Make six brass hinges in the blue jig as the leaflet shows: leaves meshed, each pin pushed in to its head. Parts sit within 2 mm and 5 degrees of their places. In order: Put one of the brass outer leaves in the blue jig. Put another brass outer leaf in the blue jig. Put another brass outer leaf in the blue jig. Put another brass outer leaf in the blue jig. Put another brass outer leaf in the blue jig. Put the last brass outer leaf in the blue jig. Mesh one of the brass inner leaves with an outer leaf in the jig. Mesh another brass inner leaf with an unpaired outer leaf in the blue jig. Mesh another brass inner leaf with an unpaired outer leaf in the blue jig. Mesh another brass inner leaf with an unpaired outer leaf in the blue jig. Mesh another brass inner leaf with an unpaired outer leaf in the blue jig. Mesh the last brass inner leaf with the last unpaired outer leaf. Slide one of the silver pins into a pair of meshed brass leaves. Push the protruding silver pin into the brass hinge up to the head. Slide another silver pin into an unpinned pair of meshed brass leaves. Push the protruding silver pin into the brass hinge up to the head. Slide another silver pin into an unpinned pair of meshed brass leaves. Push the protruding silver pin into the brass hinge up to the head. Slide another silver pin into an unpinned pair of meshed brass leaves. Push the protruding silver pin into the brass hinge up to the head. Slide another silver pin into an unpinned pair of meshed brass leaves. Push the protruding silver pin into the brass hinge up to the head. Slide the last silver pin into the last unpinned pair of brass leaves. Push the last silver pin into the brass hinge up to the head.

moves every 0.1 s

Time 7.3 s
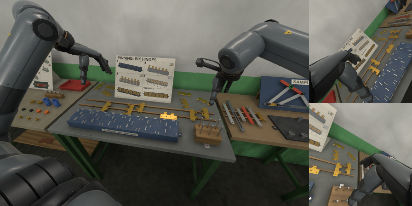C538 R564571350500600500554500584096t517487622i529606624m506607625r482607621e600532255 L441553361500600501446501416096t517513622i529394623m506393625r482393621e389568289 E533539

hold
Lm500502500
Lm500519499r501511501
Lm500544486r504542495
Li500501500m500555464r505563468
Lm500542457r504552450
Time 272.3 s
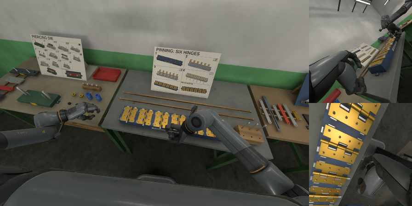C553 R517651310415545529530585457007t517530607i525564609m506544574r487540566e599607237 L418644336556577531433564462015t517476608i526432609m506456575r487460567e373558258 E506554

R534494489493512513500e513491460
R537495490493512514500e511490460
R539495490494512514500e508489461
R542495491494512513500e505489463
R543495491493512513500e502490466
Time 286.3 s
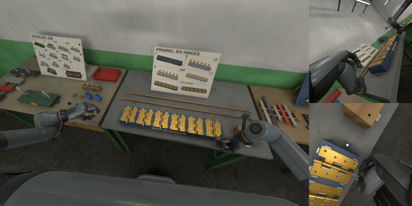C553 R580658299420557520548580465000t517535607i524553609m506545564r486543556e612590211 L418644336556577531433564462015t517476608i526432609m506456575r487460567e373558258 E506554

R503499512499500500500
R501499506
hold
hold
Rt502505498i500494496
Rt501502500i500498499
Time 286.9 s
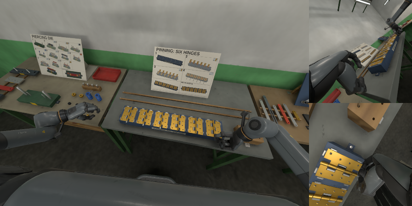C553 R580658301420557519548580464000t517535607i524553609m506545564r486543556e613592214 L418644336556577531433564462015t517476608i526432609m506456575r487460567e373558258 E506554

Rt500499500i500501500
Rt500498500
Rt500497500i500502500
Rt500497500i500503500
Rt500496500i501506500m500500502r500499502
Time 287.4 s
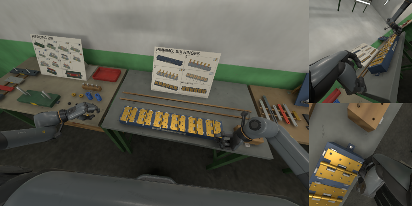C553 R580658301420557519548580464001t517533608i525555609m506545564r486543556e613591214 L418644336556577531433564462015t517476608i526432609m506456575r487460567e373558258 E506554

Rt500499500m500499505r500499505
Ri500504500m500498507r500499505
Rm500499507r500499505
R500500499m500500506r500499505
R499500494r500499505
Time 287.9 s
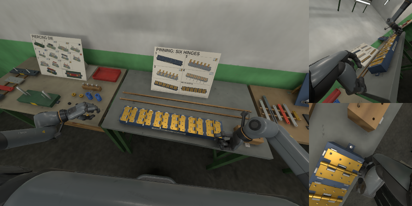C553 R580658301420557519548580464005t517531608i525561609m506543573r487541563e613591214 L418644336556577531433564462015t517476608i526432609m506456575r487460567e373558258 E506554

R497499489
R494497489m500500501
R492494493
R493494500
R495495506
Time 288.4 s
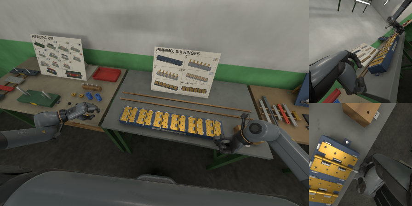C553 R577656297420557519548580464005t517531608i525561609m506544575r487541566e613590211 L418644336556577531433564462015t517476608i526432609m506456575r487460567e373558258 E506554

R498497509
R500499508
R501500506
R501500503
R500500503
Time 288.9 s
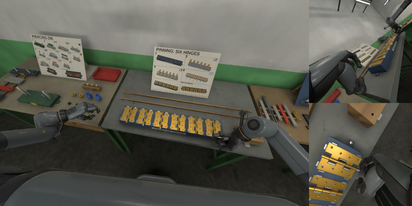C553 R577655300420557519548580464005t517531608i525561609m506544575r487541566e613591214 L418644337556577531433564462015t517476608i526432609m506456575r487460567e374558258 E506554

R500500503
Ri500500499
hold
hold
Ri500499500
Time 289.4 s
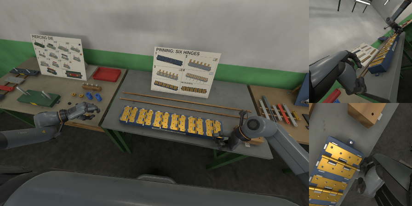C553 R577655301420557519548580464005t517531608i525562609m506544575r487541566e613591214 L418644337556577531433564462015t517476608i526432609m506456575r487460567e374558258 E506554

Rt500498500i500501500
R503498500500501501500i500502500
R505496498499503503500
R508494494498505505500
R510493491496507508500
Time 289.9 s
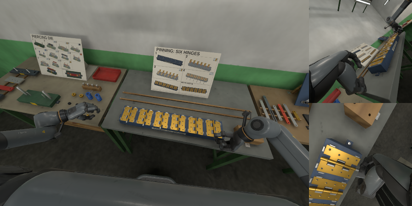C553 R578654299419554522543581460008t517530607i525564609m506544575r487541566e613590211 L418644336556577531433564462015t517476608i526432609m506456575r487460567e373558257 E506554

R511492490495509511500
R512493491495511512500
R513494493494512512500e493505491
R513494494494512513500
R514494494494511513500
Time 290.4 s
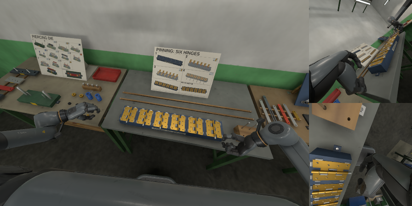C553 R585649295414539534516583446008t517529608i525564609m506544575r487541566e610591206 L418644336556577531433564462015t517476608i526432609m506456575r487460567e373558258 E506554

R516494494494511513500
R517494496494512513500
R517495496494512513500
R518496496494512513500
R519495497494512513500
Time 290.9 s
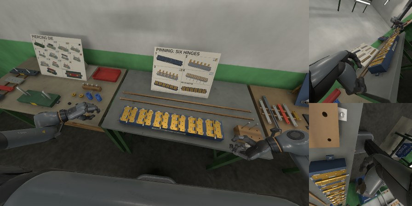C553 R594646293417523550483576437008t517529608i525564609m506544575r487541566e608593205 L418644336556577531433564462015t517476608i526432609m506456575r487460567e373558258 E506554

R518495498494511512500
R519495498494511512500
R519496499494512513500
R519496500494512513500
R519496500494512513500
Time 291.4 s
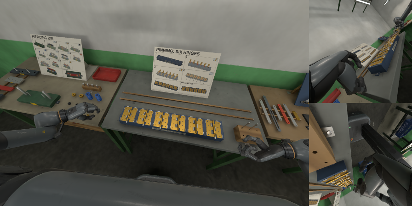C553 R604643293426511566453561437008t517529608i525564609m506544575r487541566e607595206 L418644336556577531433564462015t517476608i526432609m506456575r487460567e373558258 E506554

R520496501494512512500
R519497501494511512500
R519497502494511513500
R518497503494512513500
R518497504494512512500
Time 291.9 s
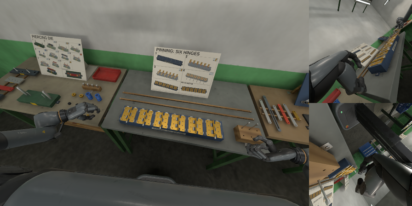C553 R614641294438503579430542443008t517529608i525564609m506544575r487541566e607598210 L418644336556577531433564462015t517476608i526432609m506456575r487460567e373558258 E506554

R517498503494512512500
R516498504494512513500
R515499505494512513500
R515499506494512512500
R514499507494512512500
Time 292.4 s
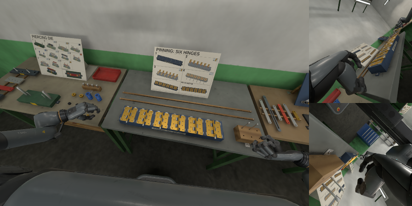C553 R625640297459501591410515460008t517529608i525564609m506544575r487541566e605600213 L418644336556577531433564462015t517476608i526432609m506456575r487460567e373558258 E506554

R513499507494512513500
R511499507494512513500
R510500508494512512500e491509502
R509501510494512512500
R507502513495511511500
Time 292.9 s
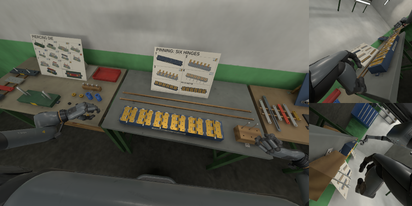C553 R631640301478504597403492478008t517529608i525564609m506544575r487541566e601604215 L418644336556577531433564462015t517476608i526432609m506456575r487460567e373558258 E506554

R505502515496509509500
R503502515497506506500
R502502512498503504500
R501501508
R500501504500501500500
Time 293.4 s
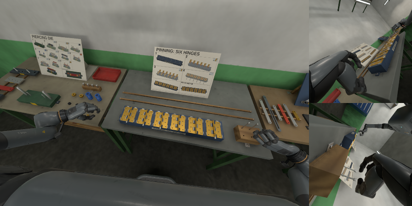C553 R634641308489507599403479490008t517529608i525564609m506544575r487541566e600606218 L418644336556577531433564462015t517476608i526432609m506456575r487460567e373558258 E506554

R500500501
hold
hold
hold
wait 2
R500500503
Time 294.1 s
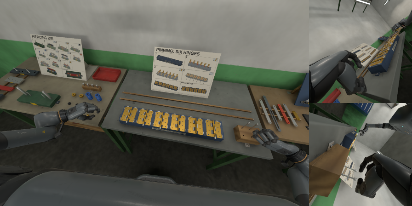C553 R634641309489507599403479491008t517529608i525564609m506544575r487541566e600606218 L418644336556577531433564462015t517476608i526432609m506456575r487460567e373558258 E506554

R500500507
R499500511
R499500513499500499500
R499500512
R499500509
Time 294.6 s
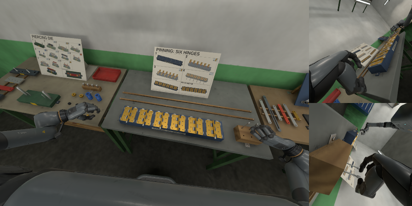C553 R633641315489508599402480491008t517529608i525564609m506544575r487541566e600606222 L418644336556577531433564462015t517476608i526432609m506456575r487460567e373558258 E506554

R499500507
R499500505
hold
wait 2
Rt501506500i500495500
hold
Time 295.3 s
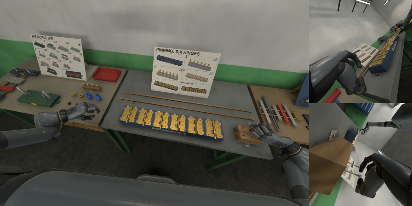C553 R633641316489508599402480491008t517530608i525563609m506544575r487541566e601606223 L418644336556577531433564462015t517476608i526432609m506456575r487460567e373558258 E506554

Rt500505500
Ri500495500
Rt500501500
Rt500502500i500495500
Rt500503500i499495500
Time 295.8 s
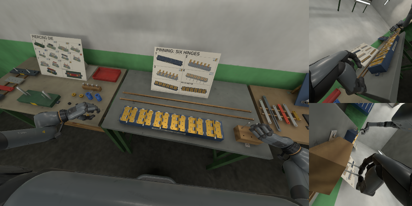C553 R633641316489508599402480491000t517536608i525555609m506544575r487541566e601606223 L418644336556577531433564462015t517476608i526432609m506456575r487460567e373558258 E506554

Rt500499500i500499500
Rt501502498i500498498m500500499r500500499
Rt501505497i500495496m500500497r500500497
Rt501507497i500494496
Rm500500497r500500497
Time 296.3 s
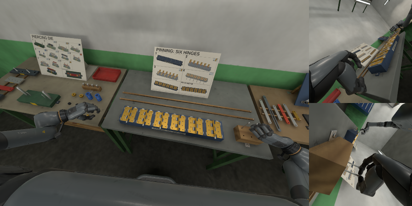C553 R633641316489508599402480491000t517536607i525555609m506544572r487541564e601606223 L418644336556577531433564462015t517476608i526432609m506456575r487460567e373558258 E506554

Rt501507497m500500497r500500497
Ri499493496m500500497
Rm500500497r500500497
hold
Rm500500497r500501497
R500498500
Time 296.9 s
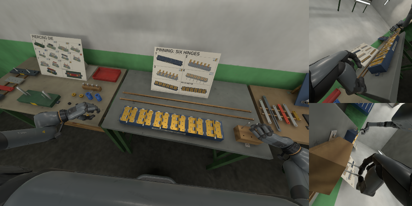C553 R633641316489508599402480491000t517536608i525555609m506544567r487541559e601606223 L418644336556577531433564462015t517476608i526432609m506456575r487460567e373558258 E506554

R500493500
R500485500m500500497r500501498
R500477499
R499474497
R498476494
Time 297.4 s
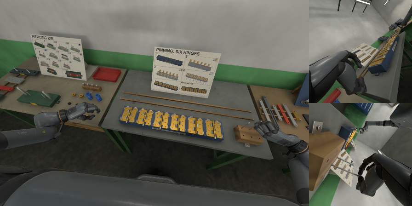C553 R633633316490509599402480492000t517536608i525555609m506544564r486542556e601605218 L418644336556577531433564462015t517476608i526432609m506456575r487460567e373558258 E506554

R493481488501498499500
R486486479502497497500
R479493475504494494500
R475498476505491491500
R474502480506489489500
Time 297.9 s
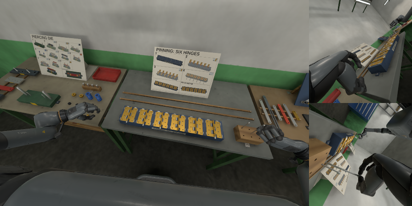C553 R624626306482505598402489483000t517536608i525555609m506544563r486542556e598604206 L418644336556577531433564462015t517476608i526432609m506456575r487460567e374558258 E506554

R473504483507488487500
R473504485507488487500
R472504485506488487500
R471504485506488487500e495498488
R471505485507488487500
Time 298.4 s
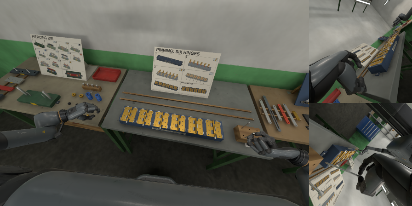C553 R608628297462501593409516462000t517536608i525555609m506544563r486542556e596602198 L418644336556577531433564462015t517476608i526432609m506456575r487460567e373558258 E506554

R472506486507488487500
R471506487506488487500
R471507488506488487500
R471508489506488487500
R472509489506487487500
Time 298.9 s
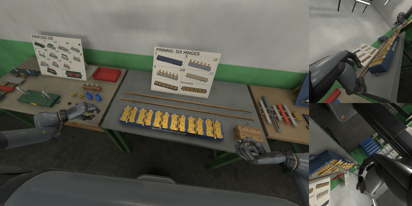C553 R592632290443502582426542447000t517536608i525555609m506544563r486542556e594600192 L418644336556577531433564462015t517476608i526432609m506456575r487460567e373558258 E506554

R472509489506488487500
R473509490506488487500
R473510491506488487500
R474510492506488486500
R475511492506488486500
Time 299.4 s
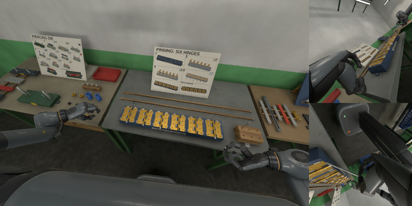C553 R577637285427510568452563439000t517536608i525555609m506544563r486542556e593597187 L418644336556577531433564462015t517476608i526432609m506456575r487460567e373558258 E506554

R477510493506488487500
R477511494506488487500
R479511495506489487500e500498497
R480511495506489487500e500499498
R481511496506488487500
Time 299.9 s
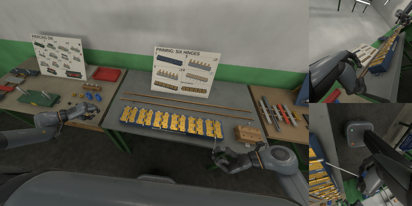C553 R566643281419521554479577440000t517536608i525555609m506544563r486542556e594595185 L418644336556577531433564462015t517476608i526432609m506456575r487460567e373558258 E506554

R482511496506488487500
R485511498507488487500
R486511498507488487500
R487511499506488486500
R489511499506489486500
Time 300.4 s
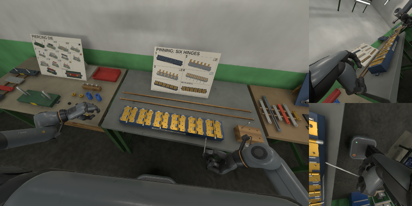C553 R556650279415537537516585450000t517536608i525555609m506544563r486542556e597593187 L418644336556577531433564462015t517476608i526432609m506456575r487460567e373558258 E506554

R492511500506489487500
R493510501506489487500
R494509502506489487500
R494509504506490488500e504503510
R495507504504492491500
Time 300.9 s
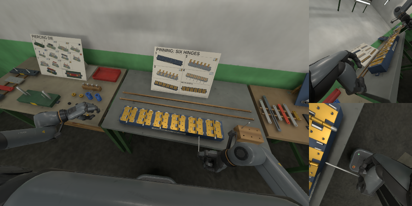C553 R553656279419552526542583465000t517536608i525555609m506544563r486542556e601593192 L418644336556577531433564462015t517476608i526432609m506456575r487460567e373558258 E506554

R497504504502496495500
R499502503501498498500
hold
hold
hold
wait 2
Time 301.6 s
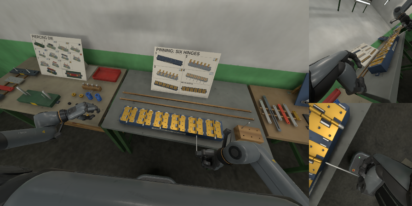C553 R551658281421557523550581470000t517536608i525555609m506544563r486542556e602594194 L418644336556577531433564462015t517476608i526432609m506456575r487460567e374558258 E506554

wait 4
R499500500
R498500500
R498500501
R500500503
R501500504
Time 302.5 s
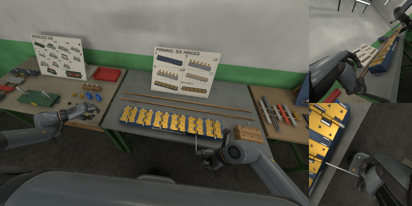C553 R551658281421557523550581470000t517536608i525555609m506544563r486542556e602595194 L418644336556577531433564462015t517476608i526432609m506456575r487460567e373558258 E506554

R501500504
R500500503
R500500503
hold
R501500502
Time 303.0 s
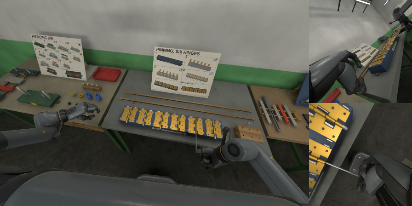C553 R551658283421557523550581470000t517536608i525555609m506544563r486542556e602595196 L418644336556577531433564462015t517476608i526432609m506456575r487460567e373558258 E506554

R501500503
R501500504
R500500503
hold
hold
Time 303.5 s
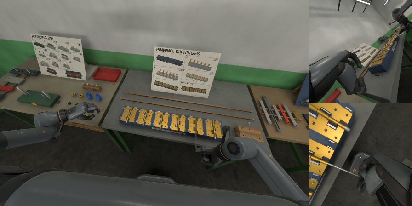C553 R551658284421557523550581470000t517536608i525555609m506544563r486542556e602596197 L418644336556577531433564462015t517476608i526432609m506456575r487460567e373558258 E506554

hold
R501500504
R502499509
R503499517499500500500
R504499523
R505500528e499512525
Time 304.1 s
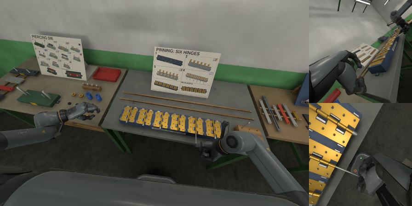C553 R552658290421557522550581469000t517536608i525555609m506544563r486542556e603599204 L418644336556577531433564462015t517476608i526432609m506456575r487460567e373558258 E506554

R505500528499500500500e498512526
R505499527e499510526
R505499526
R504499519
R502500512
